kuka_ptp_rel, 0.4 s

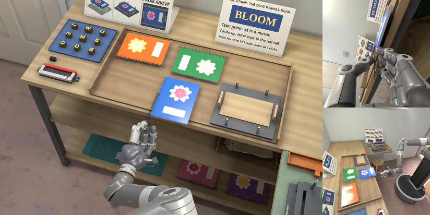R joints 44 99 39 100 -12 -91 152, 742 -8 20, 100 2 0, 0 -24 -97, 11, tips 0 -17 176, 30 6 176, 0 17 179, -30 6 176. Torso joints 823. Base. Camera -32 -344 1303, 56 19 -81, 32 -95 -1

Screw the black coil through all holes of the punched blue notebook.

PTP_REL {A1 -5.79, A2 -4.10, A3 -5.23, A4 0.07, A5 7.43, A6 -5.69, A7 -20.35}
GRIP(31.1)
SET_thumb({thumb_x 0.0, thumb_y -11.0, thumb_z 0.2})
SET_index({index_x 0.0, index_y 14.1, index_z 0.9})
SET_middle({middle_x 0.0, middle_y 8.0, middle_z -0.9})
SET_ring({ring_x 0.0, ring_y 15.1, ring_z 0.9})
SET_torso({t1 1.2})
